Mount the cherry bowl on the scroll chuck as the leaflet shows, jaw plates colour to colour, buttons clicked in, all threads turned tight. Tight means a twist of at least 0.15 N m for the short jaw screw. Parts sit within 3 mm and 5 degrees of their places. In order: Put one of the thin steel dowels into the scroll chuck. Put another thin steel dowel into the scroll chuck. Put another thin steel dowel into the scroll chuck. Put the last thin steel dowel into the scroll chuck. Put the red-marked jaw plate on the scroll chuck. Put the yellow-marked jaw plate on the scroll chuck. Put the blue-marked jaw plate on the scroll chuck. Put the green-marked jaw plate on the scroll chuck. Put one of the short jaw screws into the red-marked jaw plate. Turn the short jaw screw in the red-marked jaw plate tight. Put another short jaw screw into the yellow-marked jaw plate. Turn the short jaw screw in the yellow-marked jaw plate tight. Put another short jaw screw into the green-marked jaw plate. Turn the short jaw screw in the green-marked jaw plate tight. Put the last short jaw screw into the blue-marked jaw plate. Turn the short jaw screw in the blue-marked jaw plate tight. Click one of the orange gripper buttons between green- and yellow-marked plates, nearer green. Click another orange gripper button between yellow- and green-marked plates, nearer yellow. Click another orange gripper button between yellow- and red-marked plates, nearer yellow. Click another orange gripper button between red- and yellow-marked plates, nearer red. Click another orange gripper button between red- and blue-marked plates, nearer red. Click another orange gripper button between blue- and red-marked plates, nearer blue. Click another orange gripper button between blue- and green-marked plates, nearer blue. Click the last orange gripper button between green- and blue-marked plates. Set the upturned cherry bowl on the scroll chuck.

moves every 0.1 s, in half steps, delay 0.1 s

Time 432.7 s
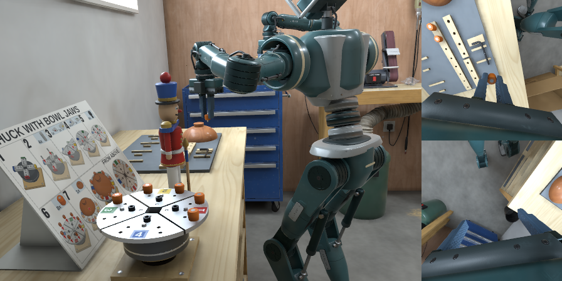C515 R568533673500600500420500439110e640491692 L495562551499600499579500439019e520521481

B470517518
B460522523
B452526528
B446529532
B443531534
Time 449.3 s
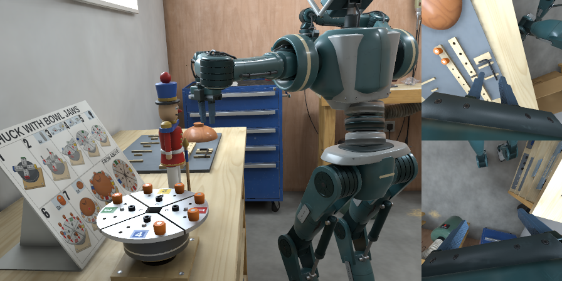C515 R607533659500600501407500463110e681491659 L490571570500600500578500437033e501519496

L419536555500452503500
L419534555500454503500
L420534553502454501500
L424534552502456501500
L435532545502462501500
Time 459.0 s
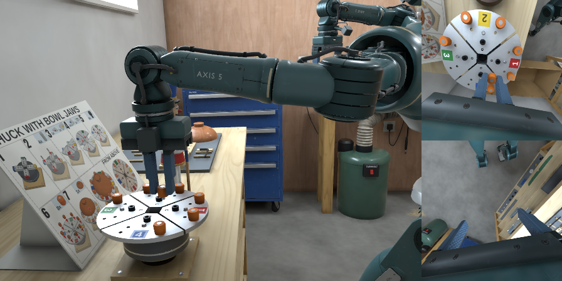C515 R600533568500600501422500438110e671491589 L471563396500600501598500481019e544519383

L431506446499488502500
L446510459499490502500
L468520476
L483530489
L494526498499500502500
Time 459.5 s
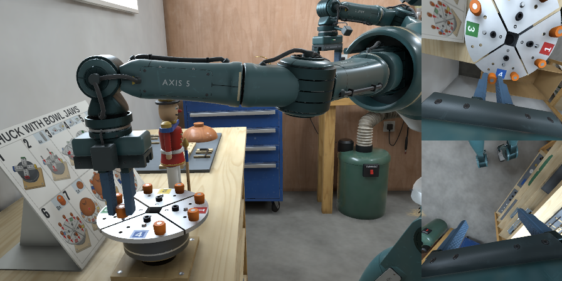C515 R600533568500600501422500438110e671491589 L459567386500600500599500488019e534519391

L497516500
hold
hold
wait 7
L499502502
hold
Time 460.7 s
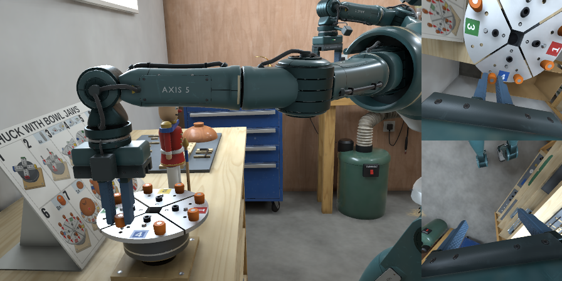C515 R600533568500600501422500438110e671491589 L459569386499600500599501488019e534519391

hold
hold
L497500503
L496502505
L495504506
L496504505
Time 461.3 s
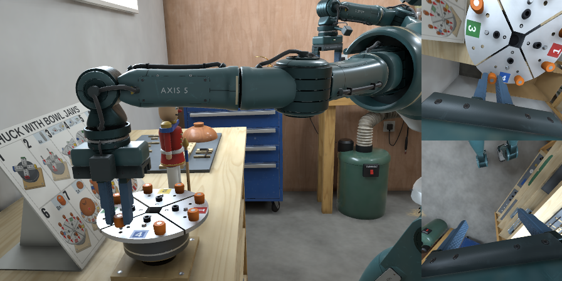C515 R600533568500600501422500438110e671491589 L458570387499600500599501488019e533519392

L496504505
hold
L499504502
L500504500
L500506500
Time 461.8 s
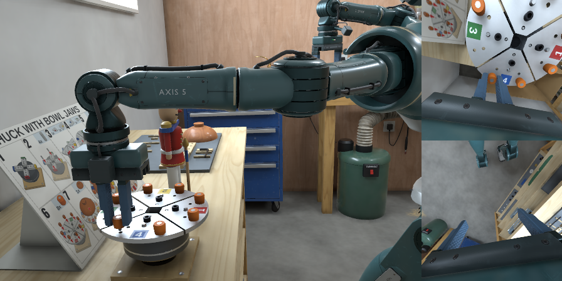C515 R600533568500600501422500438110e671491589 L458571388499600500599501488019e533519392

L501506498
L501506498
L501508498
L498510499
L498514499
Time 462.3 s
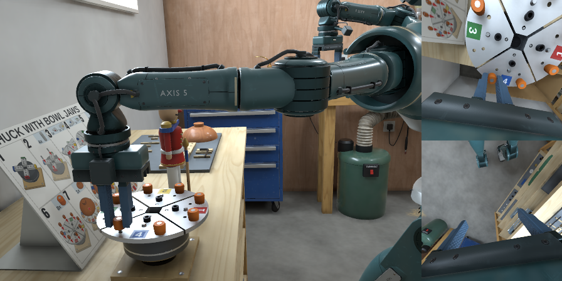C515 R600533568500600501422500438110e671491589 L458571388499600500599501488019e533519392

hold
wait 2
L500508497
L500500497
L500498500
L500494500
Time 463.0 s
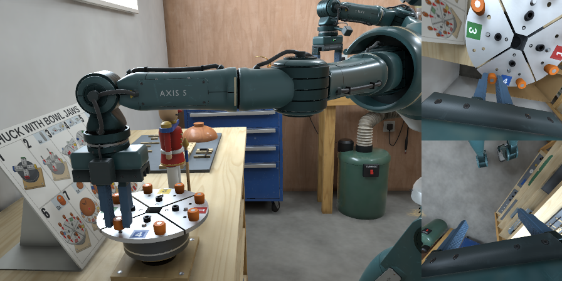C515 R600533568500600501422500438110e671491589 L458571388499600500599501488019e533519392

hold
hold
hold
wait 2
L500498500504500501500
L500498500507500501500
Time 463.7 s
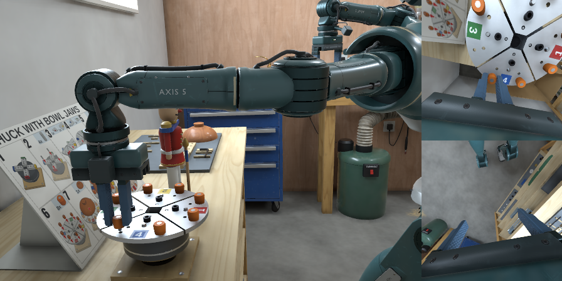C515 R600533568500600501422500438110e671491589 L458570388499600501599501488019e533519392

L501498498509500502500
L500498500506500502500
L500498500504500501500
L500500500504500501500
hold
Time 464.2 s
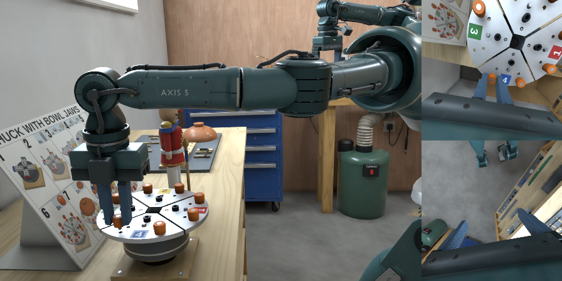C515 R600533568500600501422500438110e671491589 L458570388498600506599503488019e533519392

hold
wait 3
L500502500
L500504500
L500506500
L500508500
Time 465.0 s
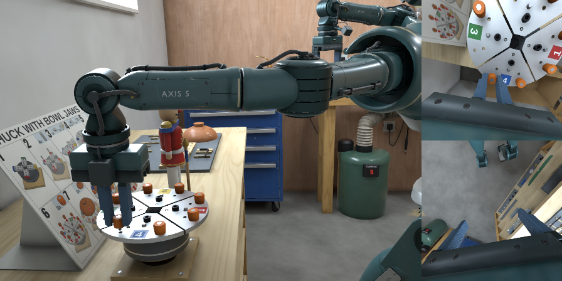C515 R600533568500600501422500438110e671491589 L458570388498600507599503488019e534519391

L500508500
L500508500
L500508500
L500508500
L498508499
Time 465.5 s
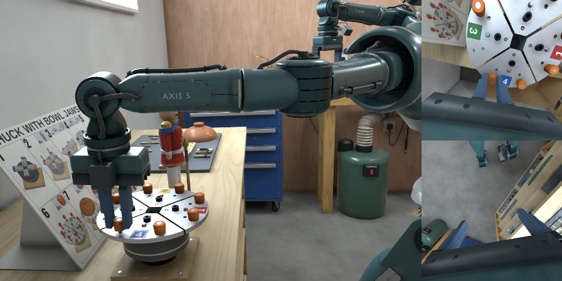C515 R600533568500600501422500438110e671491589 L458571387497600507599504488019e534519391

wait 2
L498510499
L498512499
L498518499
L498524499
L500528497
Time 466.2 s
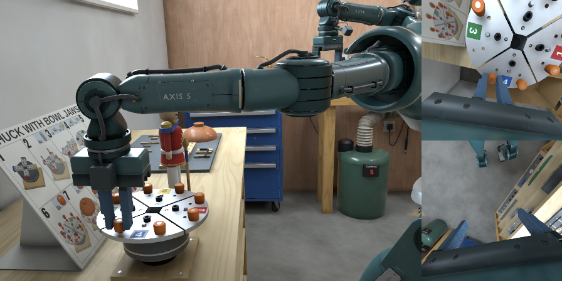C515 R600533568500600501422500438110e671491589 L458572387497600507599504488019e534519391

L500532497
L500530497
L500526497
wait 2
L498516499
L500508497
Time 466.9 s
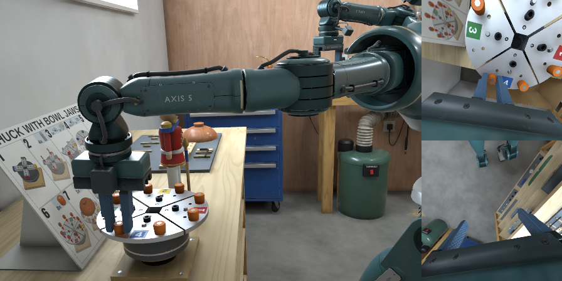C515 R600533568500600501422500438110e671491589 L458573387497600507599504488019e534519391

L498502499
L498498499
hold
hold
hold
L500498497500500500511
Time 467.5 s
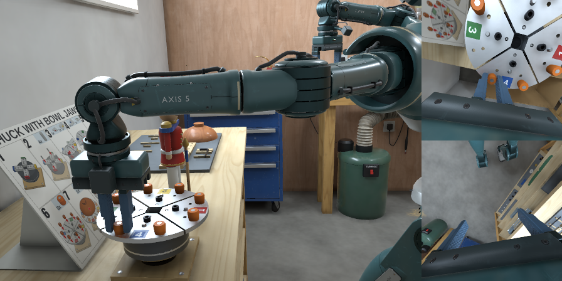C515 R600533568500600501422500438110e671491589 L458573387498600507599503488019e534519392

hold
hold
L499500502
hold
hold
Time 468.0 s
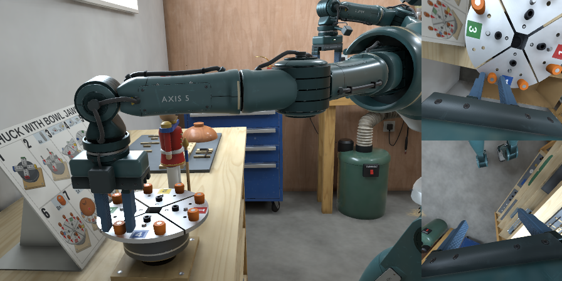C515 R600533568500600501422500438110e670491589 L457573387498600507599503488030e533519392

hold
L500482500
L503466503500500500503
L517466511500502500500
L536476519497504500500e538502464
L563486533497508500500e563508445
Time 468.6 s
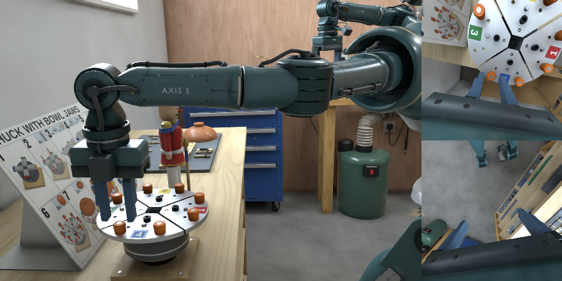C515 R600533568500600501422500438110e671491589 L461567389498600506599503487033e537519388

L584494548500512500500
L599500555500514500500
L604500559498514499500
L604498559498514499500
L603498561500514497500
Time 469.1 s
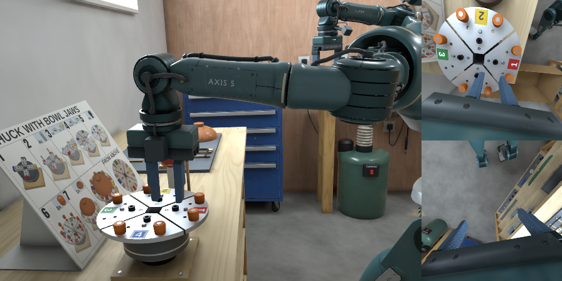C515 R600533568500600501422500438110e670491589 L482566402497600504597504476033e557519375

L604498559501514498500e559506476
L604498559501514498500e555510480
L604500559498514499500e550506484
L601500559498514499500e543502489
L600500558500514497500e539504490
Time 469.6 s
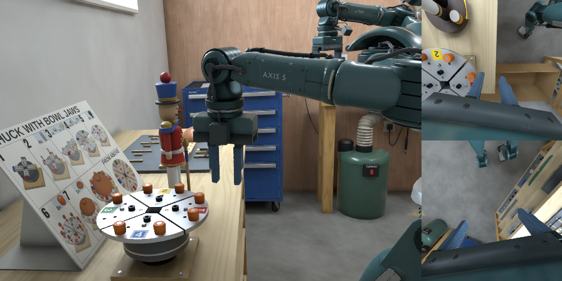C515 R600533568500600501422500438110e670491589 L509565417497600503593504464033e571520370

L597500556501514498500e533506494
L579500546501510498500e525504495
L557500534500508497500e514500496
L535500521e504498498
L521502512e504498498
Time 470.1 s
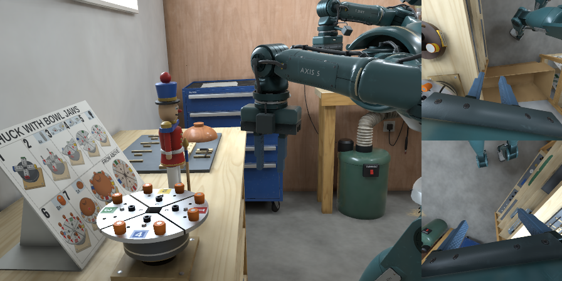C515 R600533568500600501422500438110e671491589 L529565429498600503590503456033e576521369

L509500505500502500500e504500498
Le500500500
hold
hold
L500500500 B501500499
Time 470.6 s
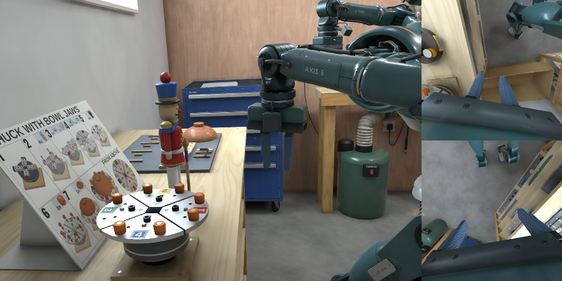C515 R600533568500600501422500438110e671491589 L531565430498600503589503455033e577521369

B506498493
B516495483
B528491469
B540487457
B549484446
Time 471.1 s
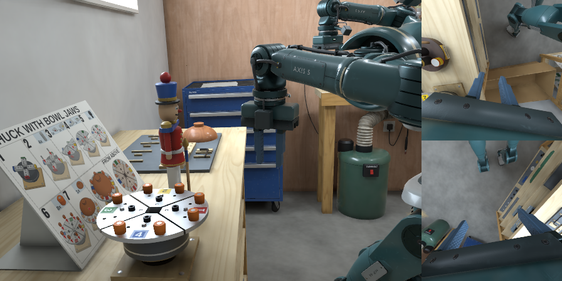C515 R603533578500600501418501443110e676491597 L525565444498600503586503449033e565521385

B556481438
B561479432
B564478429
B564478428
B562478430
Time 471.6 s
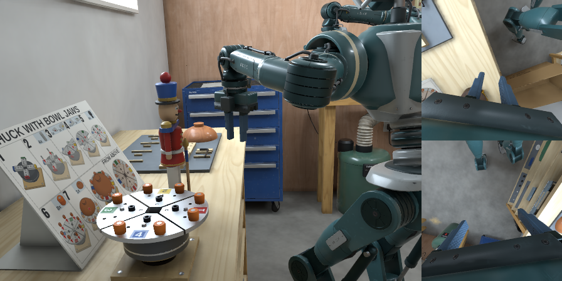C515 R619533615500600501407500463110e696491616 L513565503499600503572503431033e537521438

B558479435
B553482441
B545485450
B534489461
B523493474
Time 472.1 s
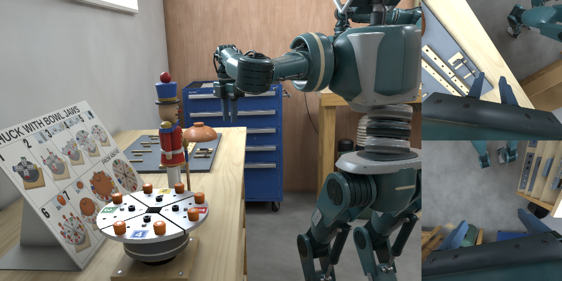C515 R642533645500600500401500484110e715491629 L514565558500600503556502417033e524521485

B512497487
hold
hold
hold
hold
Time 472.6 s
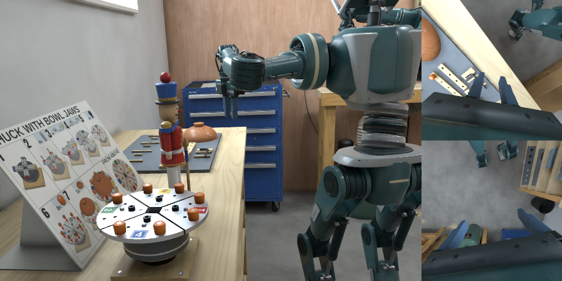C515 R646533648500600501401500487110e717491630 L515565566500600503553503415033e523521490

hold
hold
hold
L484506510500492500500
L467512522500482500500
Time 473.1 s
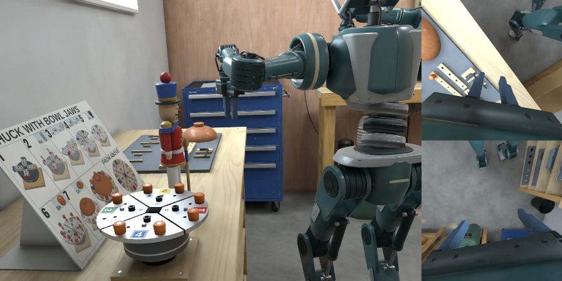C515 R646533649500600501401500487110e717491630 L514566567500600503554503416033e522521491

L441520540498470499500
L421526552498462499500
L411532559497456500500e442500564
L407534561499452502500
L405534562500452503500
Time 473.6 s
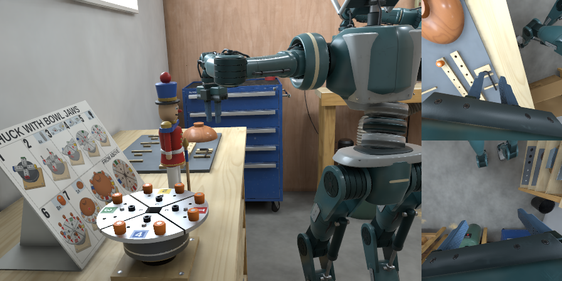C515 R646533649500600501401500487110e717491630 L495572580500600502579501439033e510519505

L405532562499452502500
L405532562499452502500
L407532561499454502500
L414530554500458503500
L429528545500464503500
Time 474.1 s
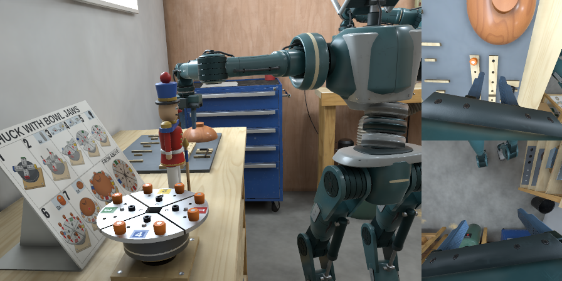C515 R646533649500600501401500487110e717491630 L471581595500600500597500476033e500519526

L453530532500476503500
L476532517502486501500
L489526507
L496518502
hold
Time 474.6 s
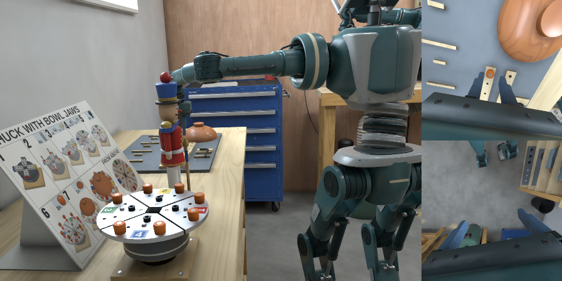C515 R646533649500600501401500487110e717491630 L464588599499600501599501488033e498520533

hold
hold
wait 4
L500500497
hold
hold
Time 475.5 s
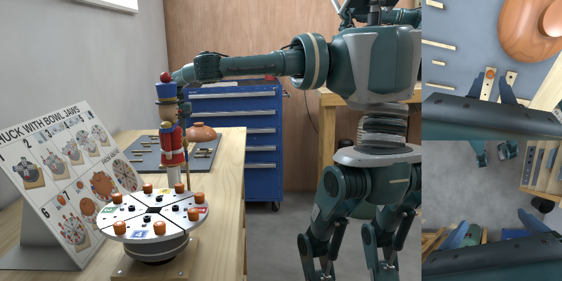C515 R646533649500600501401500487110e717491630 L464588599499600501599501488033e498520532

hold
L497510497
L494522495
L495526496
L498524499
L500516500
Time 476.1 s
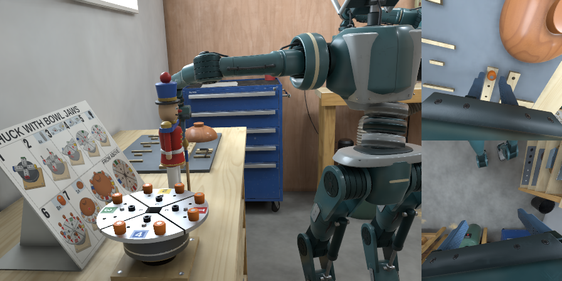C515 R646533649500600501401500487110e717491630 L463592598499600501599501488033e498520533

L500510500
hold
hold
L498502499500500500467
hold
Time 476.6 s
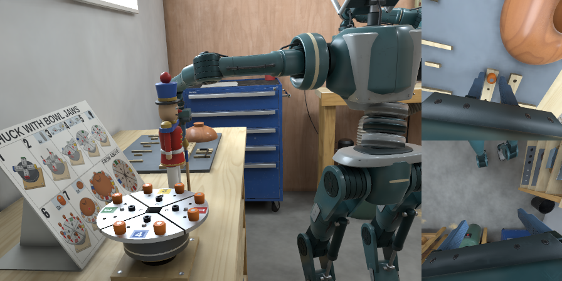C515 R646533649500600501401500487110e717491630 L463594598499600501599501488033e497520534

hold
hold
hold
hold
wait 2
L500482500
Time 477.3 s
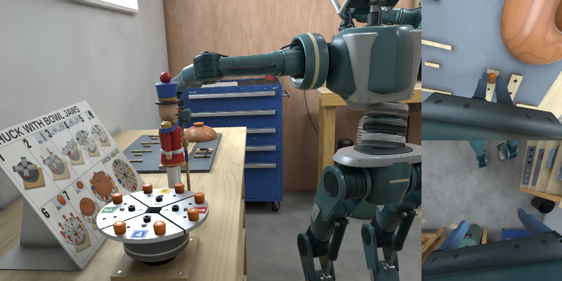C515 R646533649500600501401500487110e717491630 L463594598499600501599501488019e497520534

L503466500
L507454498499502502500
L514452496499506502500
L530456491498516499500e504502473
L552466483498528499500e509504464
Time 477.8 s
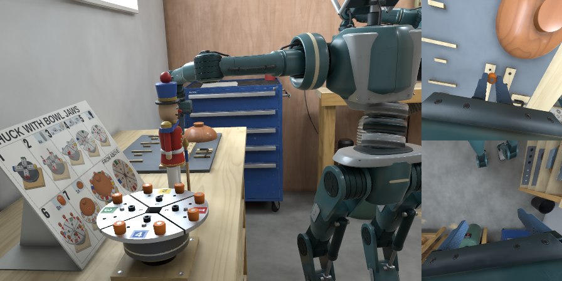C515 R646533649500600501401500487110e717491630 L466583597499600501598502483019e498519529

L579468476498540499500e515504450
L595464472498548499500
L601460469500552497500
L602460467500554497500
L603462468498554499500
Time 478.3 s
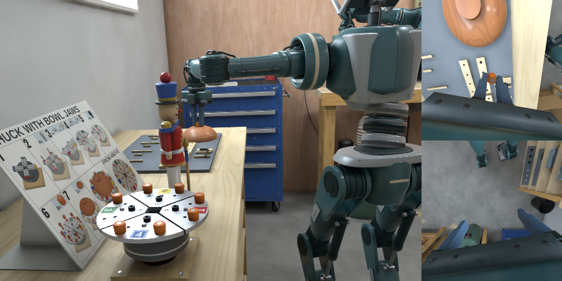C515 R646533649500600501401500487110e717491630 L490574590499600501583502444019e503519516

L605462470498554499500e516506464
L602462470498552499500e514510470
L598462469500550497500
L584468473500544497500
L566474479498534499500
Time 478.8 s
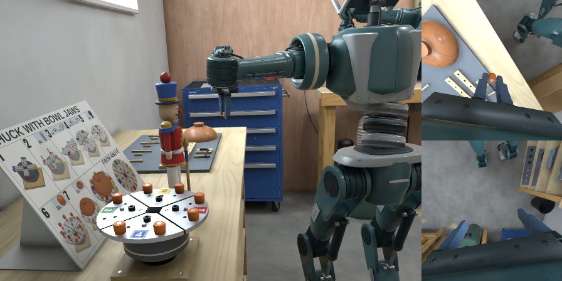C515 R646533649500600501401500487110e717491630 L515564582498600501550502414019e508520508

L544484487498522499500
L526492493498514499500
L513496497
hold
hold
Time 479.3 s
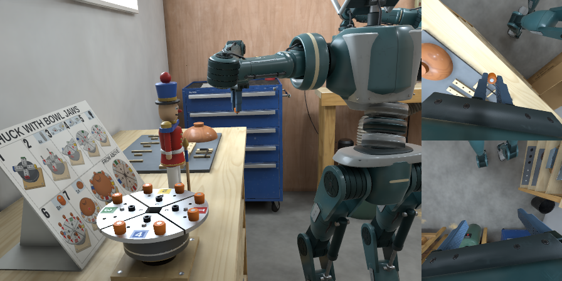C515 R646533649500600501401500487110e717491630 L521562581499600500540501408019e508520508

hold
B497501502
B491503508
B481506516
B470509525
B460512533
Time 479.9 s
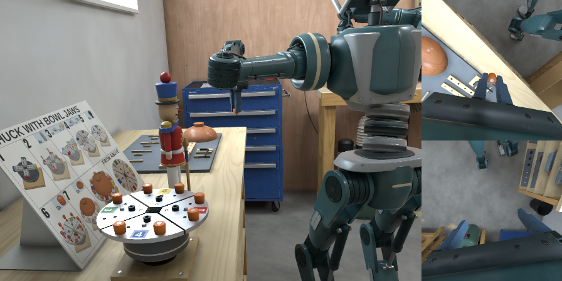C515 R639533640500600500402500482110e713491626 L518562566499600500545500411019e508520496

B452515540
B445517546
B440518551
B435519555
B433519557
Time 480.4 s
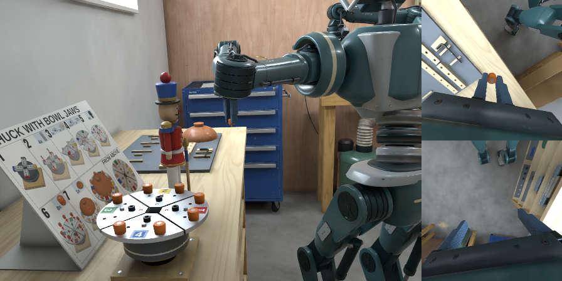C515 R618533608500600501406500465110e694491609 L512562514499600500560501420019e515520446

L500500500 B432519557
B432519557
B436518554
B440518551
B446516546
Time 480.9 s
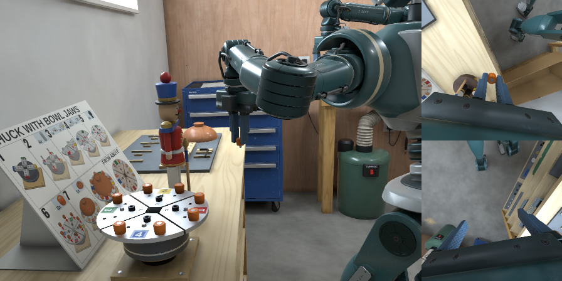C515 R603533573500600501414501449110e677491585 L516562461499600500573501432019e533520389

B452514540
B461512533
B471509525
B481506517
B491503508
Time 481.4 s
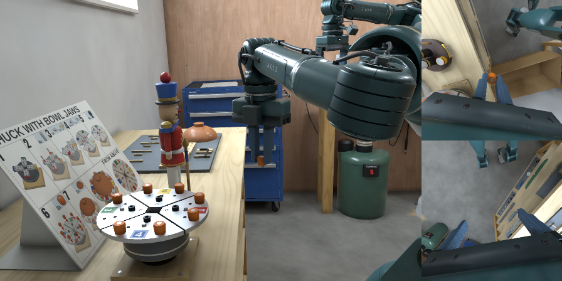C515 R598533549500600501420501439110e669491570 L524562428499600500581501441019e549520360

hold
hold
hold
hold
hold
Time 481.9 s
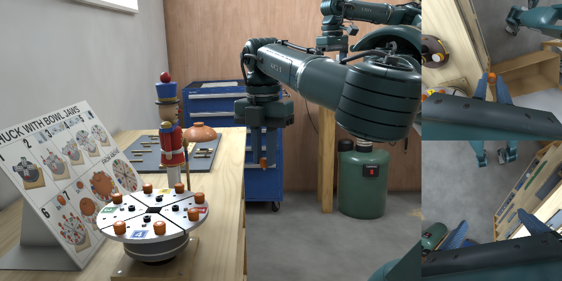C515 R598533550500600501420500439110e669491570 L524562428499600500581501441019e549520359

hold
hold
L484500495500496500500
L462500487500492500500
L432500478500488500500
L411500473500484500500
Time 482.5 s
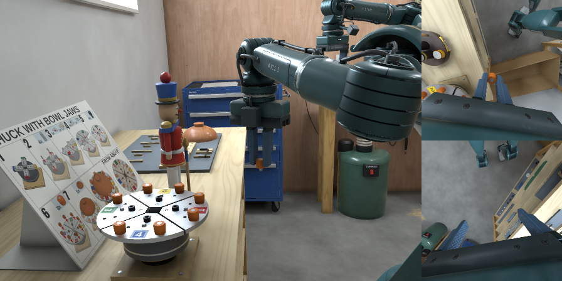C515 R598533550500600501420500439110e669491569 L519562427499600500583500444019e548519359

L399500469500482500500e477500512
L393502467500480503500e470504517
L390502467500480503500
L390502467499480502500
L391502465499480502500
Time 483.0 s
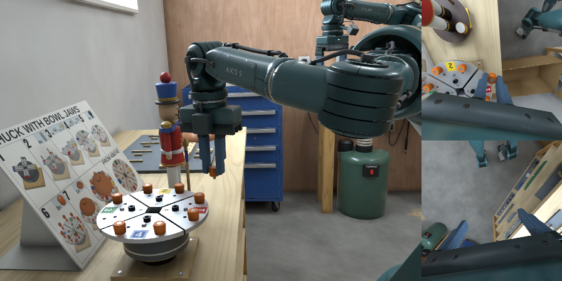C515 R598533550500600501420500439110e669491569 L489562417500600500592500460019e541519364

L390500467500480503500
L390500467502480501500
L390502467500480500500
L393502467499482502500
L396502469499482502500
